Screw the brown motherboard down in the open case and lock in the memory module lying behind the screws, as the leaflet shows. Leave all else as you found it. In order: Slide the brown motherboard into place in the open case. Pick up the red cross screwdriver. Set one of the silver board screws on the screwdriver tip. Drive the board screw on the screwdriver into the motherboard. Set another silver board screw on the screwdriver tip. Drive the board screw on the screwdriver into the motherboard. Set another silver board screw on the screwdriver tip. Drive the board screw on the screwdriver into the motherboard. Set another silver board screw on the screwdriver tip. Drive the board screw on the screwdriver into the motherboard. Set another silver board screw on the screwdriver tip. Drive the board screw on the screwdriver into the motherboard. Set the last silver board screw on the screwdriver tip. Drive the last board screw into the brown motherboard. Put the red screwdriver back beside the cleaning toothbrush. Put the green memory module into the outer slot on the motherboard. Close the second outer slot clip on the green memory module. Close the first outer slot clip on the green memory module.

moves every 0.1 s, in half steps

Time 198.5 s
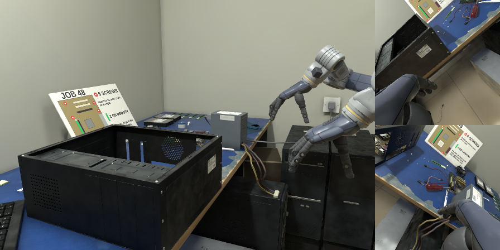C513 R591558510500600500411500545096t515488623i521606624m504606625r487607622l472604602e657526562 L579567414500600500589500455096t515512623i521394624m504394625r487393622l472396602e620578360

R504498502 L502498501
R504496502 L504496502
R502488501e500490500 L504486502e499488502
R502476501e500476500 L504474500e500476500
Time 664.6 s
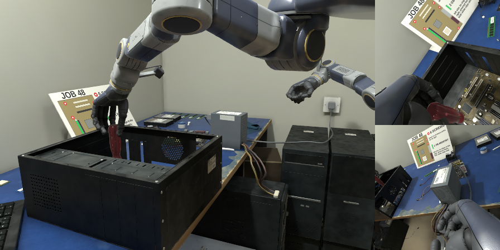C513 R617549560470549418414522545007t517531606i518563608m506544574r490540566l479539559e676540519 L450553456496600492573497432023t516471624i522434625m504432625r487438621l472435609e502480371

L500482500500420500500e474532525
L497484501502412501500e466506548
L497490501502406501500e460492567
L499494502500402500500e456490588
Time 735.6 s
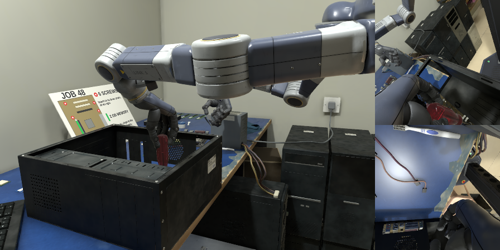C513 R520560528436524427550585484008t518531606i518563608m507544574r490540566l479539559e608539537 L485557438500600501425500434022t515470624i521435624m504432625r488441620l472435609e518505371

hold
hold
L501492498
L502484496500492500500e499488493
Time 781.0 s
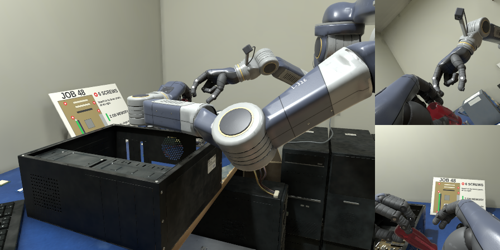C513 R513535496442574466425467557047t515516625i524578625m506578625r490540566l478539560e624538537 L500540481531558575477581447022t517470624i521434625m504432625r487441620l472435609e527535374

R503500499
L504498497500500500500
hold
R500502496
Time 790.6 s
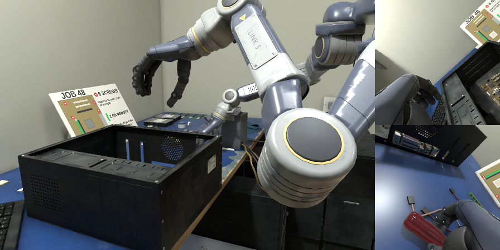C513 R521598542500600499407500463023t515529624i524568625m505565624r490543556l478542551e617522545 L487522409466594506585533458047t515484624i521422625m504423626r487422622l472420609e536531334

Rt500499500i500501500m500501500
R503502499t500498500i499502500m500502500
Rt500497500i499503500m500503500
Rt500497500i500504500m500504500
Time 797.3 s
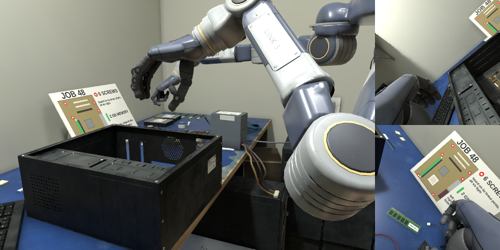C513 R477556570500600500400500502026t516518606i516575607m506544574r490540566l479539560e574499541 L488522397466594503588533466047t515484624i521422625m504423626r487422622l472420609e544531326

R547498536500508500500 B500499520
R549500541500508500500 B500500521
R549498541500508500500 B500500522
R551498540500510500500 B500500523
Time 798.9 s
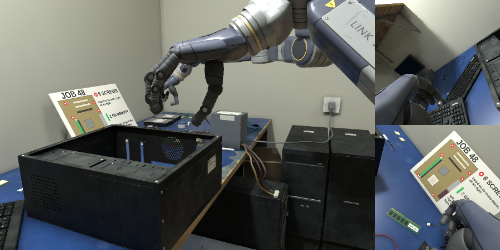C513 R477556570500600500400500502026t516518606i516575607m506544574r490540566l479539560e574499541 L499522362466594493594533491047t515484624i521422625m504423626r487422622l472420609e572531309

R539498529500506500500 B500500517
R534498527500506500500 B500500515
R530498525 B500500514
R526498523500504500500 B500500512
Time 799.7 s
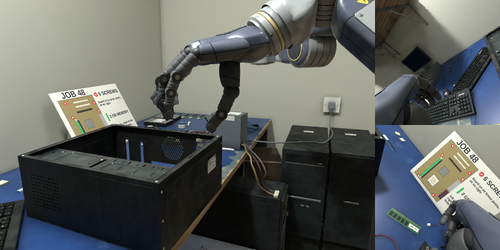C513 R476556569500600500400500501026t516518606i516575607m506544574r490540566l479539560e573500539 L504522353467594491594533498047t515484624i521422625m504423626r487422622l472420609e580531306

R508498502 B500500503
R504498500
hold
hold
hold
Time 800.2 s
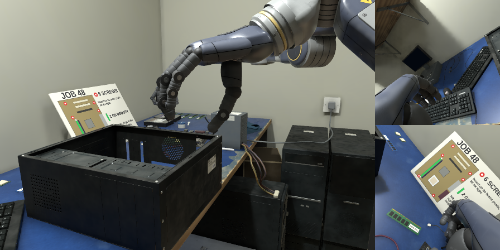C513 R476556569500600500400500502026t516518606i516575607m506544574r490540566l479539560e573500539 L505522353467594491594533499047t515484624i521422625m504423626r487422622l472420609e581531306

R503502499 L504504497
R503512499e498516499 L504514497e500516500
R504526497e498530499 L503528499e497530501
R504540497e498540499 L503540499e499540502
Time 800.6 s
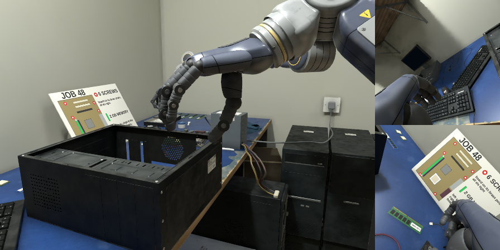C513 R476561569500600500400500501026t516518606i516575607m506544574r490540566l479539560e573504539 L505527353467594491594533499047t515484624i521422625m504423626r487422622l472420609e581535306

R503548499e496546498 L501550498e505548503
R503542499e496542498 L504544497e502542501
R501536498e498540499 L504538497e498540499
R503538499e498542499 L504540497e497542501
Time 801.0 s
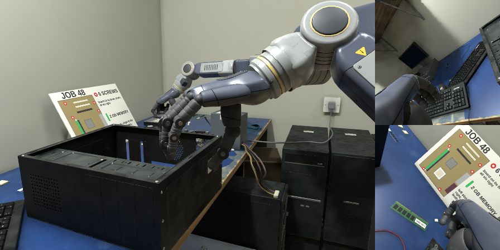C513 R476571569500600500400500502026t516518606i516575607m506544574r490540566l479539560e573513539 L505537352467594491594533499047t515484624i521422625m504423626r487422622l472420609e582544306

R504542497e498544499 L503542499e499544502
R503538499e498542499 L503538499e499540502
R501534498e498540499 L503538499e500536500
R501536498e498538499 L503538499e500538500
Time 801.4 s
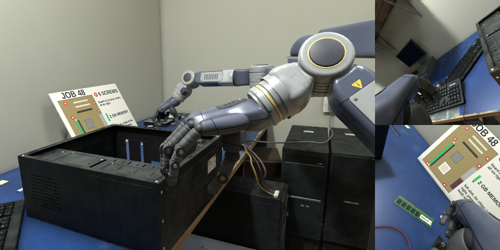C513 R476580569500600500400500502026t516518606i516575607m506544574r490540566l479539560e573523539 L505546353467594491594533499047t515484624i521422625m504423626r487422622l472420609e582554306

R504536497e498538499 L503536499e498538499
R503530499e498534499 L503530499e494534499
R503518499e498526499 L504520497e492524498
hold
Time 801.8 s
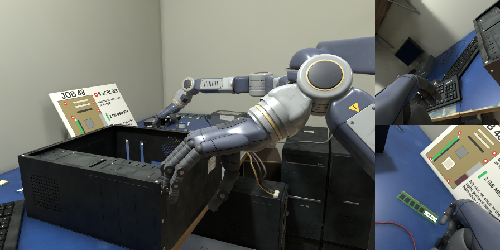C513 R476586569500600500400500501026t516518606i516575607m506544574r490540566l479539560e573530539 L505552352467594491594533499047t515484624i521422625m504423626r487422622l472420609e581561306

hold
hold
hold
hold
R481510493
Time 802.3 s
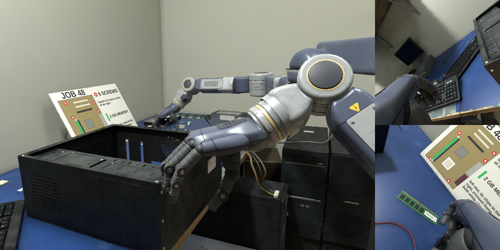C513 R476586569500600500400500502026t516518606i516575607m506544574r490540566l479539560e573530539 L505552352467594491594533499047t515484624i521422625m504423626r487422622l472420609e581561306

R457524487
R438536481
R430540479
R439544479
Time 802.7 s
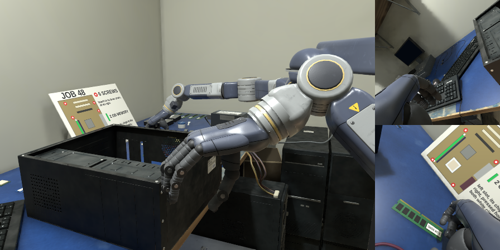C513 R464594566500600499400500501026t516518606i516575607m506544574r490540566l479539560e559535534 L505552352467594491594533499047t515484624i521422625m504423626r487422622l472420609e581561306

R457544487
R480540494
R496532498
R503516499 L503498499
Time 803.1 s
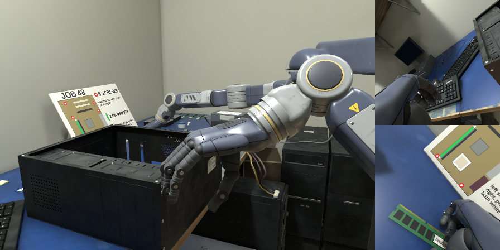C513 R457603564500600500400500502026t516518606i516575607m506544574r490540566l479539560e550541529 L505552352467594491594533499047t515484624i521422625m504423626r487422622l472420609e581561306

hold
hold
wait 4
R502496496
hold
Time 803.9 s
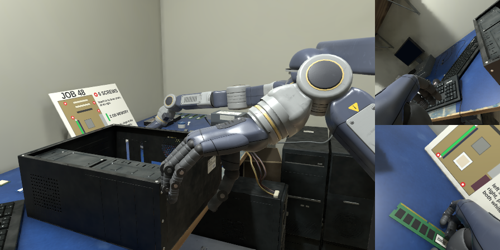C513 R457604564500600500400500502026t516518606i516575607m506544574r490540566l479539560e550541529 L505552352467594491594533499047t515484624i521422625m504423626r487422622l472420609e581561306

hold
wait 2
R503500499
hold
R504502497
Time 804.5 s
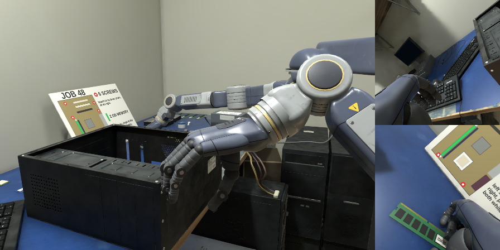C513 R457604564500600500400500501026t516518606i516575607m506544574r490540566l479539560e550541529 L505552352467594491594533499047t515484624i521422625m504423626r487422622l472420609e581561306

hold
hold
Rt501504500i501496501
R503502499t501505500
Ri501495500
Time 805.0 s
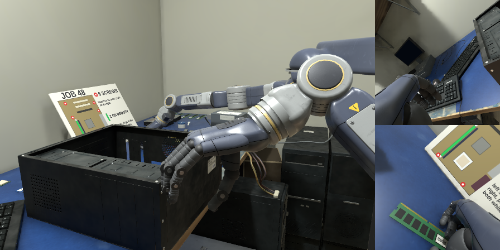C513 R457604564499600500400499502022t517521606i517573607m506544574r490540566l479539560e550541529 L505552352467594491594533499047t515484624i521422625m504423626r487422622l472420609e581561306

R504502497501500498500i500495500
Ri500495500
Ri500496501
R503502499t500503500i500496501
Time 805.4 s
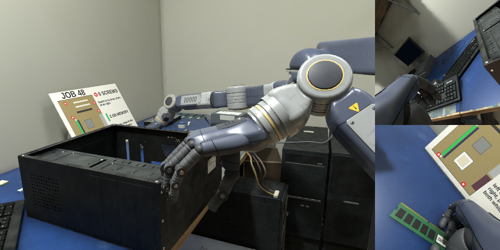C513 R457604564500600500400500502017t517523606i517568607m506544574r490540566l479539560e550541529 L505552352467594491594533499047t515484624i521422625m504423626r487422622l472420609e581561306

Rt501504500i501496501
Rt501504500i501496500
Rt500501500i500500501
R505504498t500501499i500498499l500500499
Rt500503499i500496499m500500497r500500497l500500497
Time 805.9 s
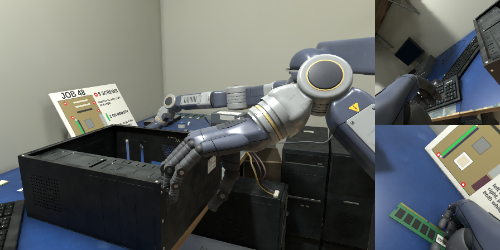C513 R457604564500600500400500502014t517526606i518566607m506544574r490540566l479539559e550541528 L505552352467594491594533499047t515484624i521422625m504423626r487422622l472420609e581561306

hold
Rm500500497r500500497
Ri501495499m500500497r500500497l500500498
hold
Rm500500497r500500497l500500498
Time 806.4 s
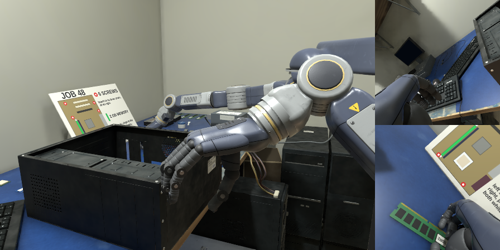C513 R457604564500600500400500502014t517526607i518566607m506544569r490540561l479540556e550541529 L505552352467594491594533499047t515484624i521422625m504423626r487422622l472420609e581561306

R503498499500500500500m500500497r500501498l500501498
R503494499
R503490499
R504482497r499501499l500500499
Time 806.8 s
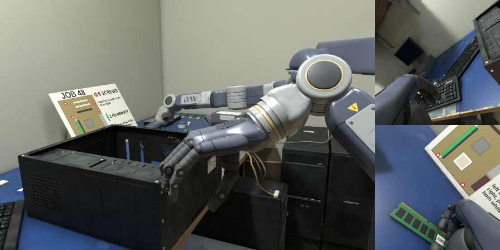C513 R457603564500600500400500502014t517526607i518566608m506544566r490541559l478541554e550541529 L504552353467594491594533499047t515484624i521422625m504423626r487422622l472420609e581561306

R504476497
R504468497
R501462498
R503456499
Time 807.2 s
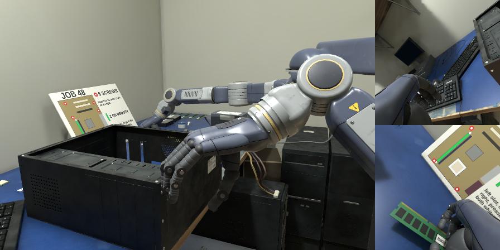C513 R457596564500600500400500502014t517526607i518566608m506544566r490542559l478540553e551538530 L505552352467594491594533499047t515484624i521422625m504423626r487422622l472420609e581561306

R504454497
R504468497
hold
hold
hold
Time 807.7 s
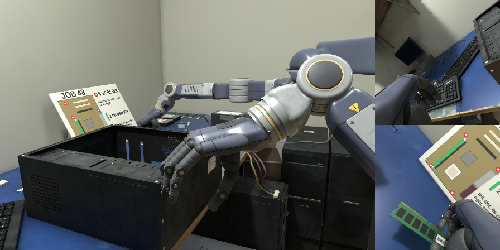C513 R457591564500600500400500502014t517526607i518566608m506544566r490542559l478540553e552535531 L504552352467594491594533499047t515484624i521422625m504423626r487422622l472420609e581561306

hold
R503496499
R503490499e495488497 L503492499e500492500
R501476498e495474497 L503478499e500480500
R503462499e495464497 L504464497e499466502
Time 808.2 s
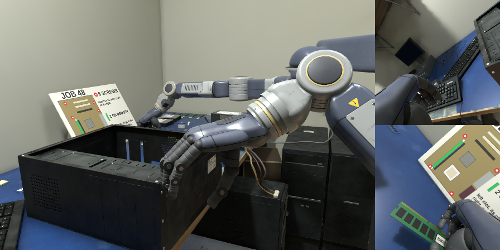C513 R457589564500600500400500502014t517526607i518566608m506544566r490542559l478540553e552532531 L504549353467594491594533499047t515484624i521422625m504423626r487422622l472420609e581558306

R504452497e496458498 L504454497e497456501
R504442497e498452499 L503446499e494448499
R503448499e496456498 L503450499e496454500
R503456499e495458497 L503456499e497458501
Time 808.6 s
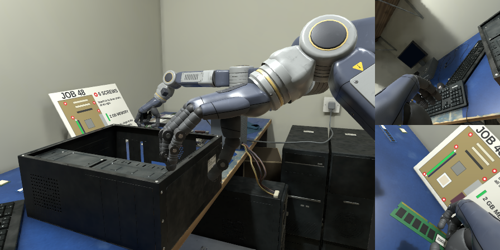C513 R457578564500600500400500502014t517526607i518566608m506544566r490542559l478540553e552522531 L505538352467594491594533499047t515484624i521422625m504423626r487422622l472420609e580548306

R504460497e495460497 L503460499e499460502
R504456497e496460498 L503458499e500458500
R504454497e496458498 L504456497e500458500
R503456499e495458497 L504456497e500458500
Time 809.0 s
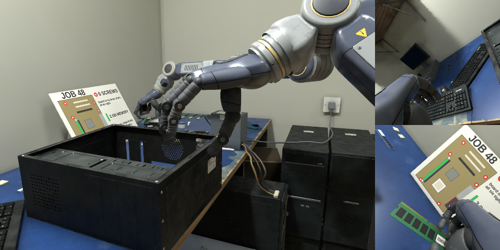C513 R457569564500600500400500501014t517526607i518566608m506544566r490542559l478540553e552513531 L505529353467594491594533499047t515484624i521422625m504423626r487422622l472420609e580539306

R503456499e495458497 L504458497e500460500
R504464497e495464497 L503466499e502464501
R504476497e495474497 L503478499e506476501
hold
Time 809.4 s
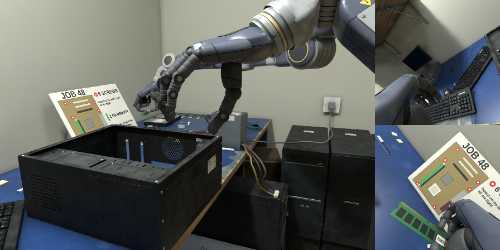C513 R457561564500600500400500502014t517526607i518566608m506544566r490542559l478540553e552505531 L505522353467594491594533499047t515484624i521422625m504423626r487422622l472420609e581531306

hold
hold
hold
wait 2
Lt500504501i499494501m500506497r500502499
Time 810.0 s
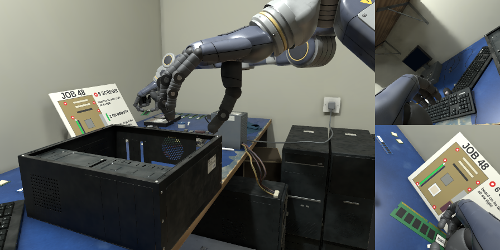C513 R457561564500600500400500502014t517526607i518566608m506544566r490542559l478540553e552505531 L505522353467594491594533499047t515484624i521422625m504423626r487422622l472420609e581531306

Lt500513502i497484502m500522484r501517492l502510499
Lt500522500i495477500m501532465r502533474l505529489
Lt500523498i495479497m502525457r502535458l507539468
Lm502511467r503519455l504528457
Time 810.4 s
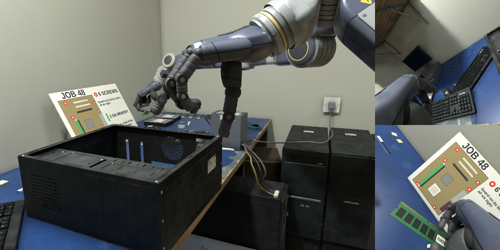C513 R457561564500600500400500502014t517526607i518566608m506544566r490542559l478540553e552505531 L505522353467594491594533499063t515505625i517399625m505454592r489455596l476450597e581531306

Lm501502487l502510465
Lm500501494l501502484
Ll501500497
R507496495501500498500 L504500500496504498500t500495501i500506501m500500497r500500499l501500496
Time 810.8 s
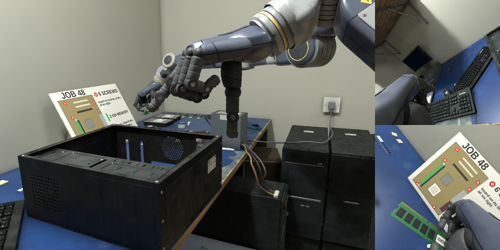C513 R457561564500600500400500502014t517526607i518566608m506544566r490542559l478540553e552505531 L505522353467594491594533499071t515512623i515396624m506457575r490460567l479462563e581531306

R519498485505498496500 L515506506480518494500t500489501i500512501r500500499
R534498475507498495500 L525512508469530491500t500486501i500512501
R548498464509498491500 L528514510465532489500t500487500i500507499
R556500457511496488500e554468521 L530514511464532488500t500488500i500508499
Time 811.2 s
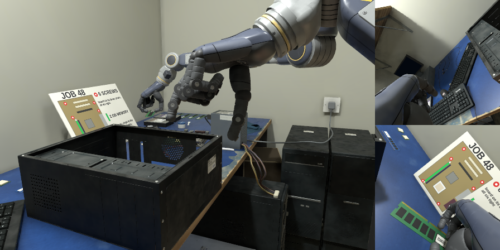C513 R464561559505600505400505500014t517526607i518566608m506544566r490542559l478540553e561502535 L509524354470593478594524475050t515498624i515409626m506456574r490460566l479461559e581527304

R561502453514494487500 L528514512464534488500t500487500i500510500
R562502451514494487500 L526514511464534488500t500487500i500512500
R560502450512496486500 L528516512464534486500t500489500i500512500e493464492
R562502451512496486500 L528516512464534486500t500491500i500512500e493464492
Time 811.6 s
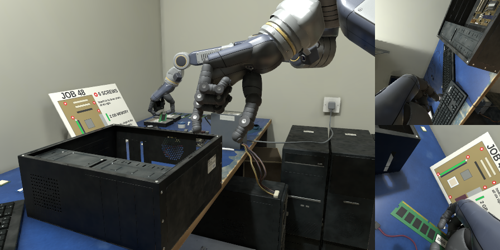C513 R477562549514598516401515498014t517526607i518566608m506544566r490542559l478540553e572494539 L514527356471587459585504447028t515483624i515423626m506456574r490460566l479461559e580520301

R563502452512496486500 L528516510464534488500t500492500i500505500e490468497
R563502452514496487500 L530516511464532488500t500498500i500505500e488468498
R562502451514494487500 L530516511464530486500t500497500
R562504451513494484500 L530516511463528485500t500495499i500508499m500500499r500500499
